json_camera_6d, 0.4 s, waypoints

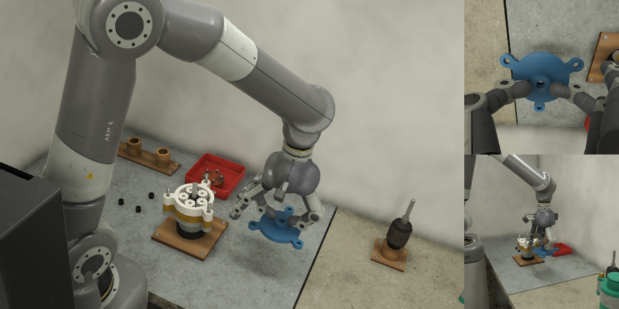R 106 141 1049, -11 81 58, -90 -32 28, 23, tips 0 -26 159, 30 95 176, 0 21 161, -30 105 172. Camera 853, 11 -81 -58
{"arm": {"position": [0.106, 0.141, 1.049], "rotation": [-0.415, 0.494, -0.764, -0.903, -0.324, 0.281], "gripper": 0.023, "thumb": [0.000, -0.026, 0.159], "index": [0.030, 0.095, 0.176], "middle": [0.000, 0.021, 0.161], "ring": [-0.030, 0.105, 0.172]}}

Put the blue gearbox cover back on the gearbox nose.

{"arm": {"position": [0.030, 0.076, 1.049], "rotation": [-0.414, 0.491, -0.767, -0.903, -0.325, 0.280], "gripper": 0.009, "thumb": [0.000, -0.011, 0.151], "index": [0.030, 0.095, 0.177], "middle": [0.000, -0.001, 0.148], "ring": [-0.030, 0.097, 0.175]}}
